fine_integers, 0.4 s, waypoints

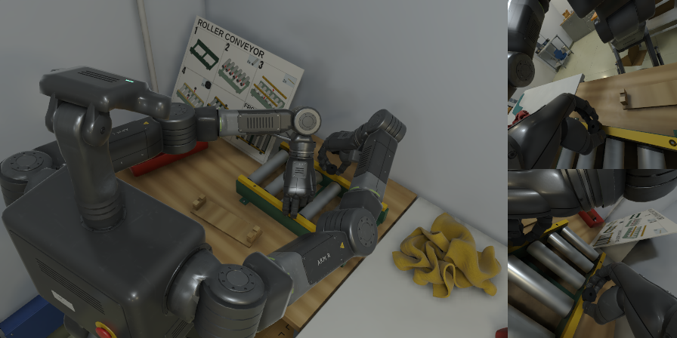R 623 -144 81, 0 1 -100, 10 100 1, 20, tips 16 30 124, 25 66 126, 6 64 125, -10 41 58, -21 41 52. L 446 -112 81, 0 0 -100, 89 45 0, 21, tips 24 -29 124, 24 -66 126, 5 -66 125, -10 -43 56, -22 -42 51. Base. Camera -247 -435 1026, 58 36 -73, 54 -84 1
62300,-14369,8066,1534,31360,115,2010,1602,2983,12374,2456,6623,12551,616,6363,12485,-1000,4066,5774,-2137,4108,5232,44577,-11208,8125,-16481,-26725,61,2144,2387,-2945,12357,2360,-6600,12561,536,-6579,12457,-1000,-4306,5560,-2183,-4154,5099,0,0,0

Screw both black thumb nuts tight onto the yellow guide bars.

62152,-14434,8020,5207,30990,-61,533,1773,5664,11303,2196,4937,11990,593,5055,11924,-1037,4098,5734,-2106,4126,5183,44633,-11218,8173,-13359,-28417,42,3399,1649,-2217,12460,2314,-7178,12559,638,-7107,12558,-1000,-4106,5960,-2183,-4054,5399,1,-1,1
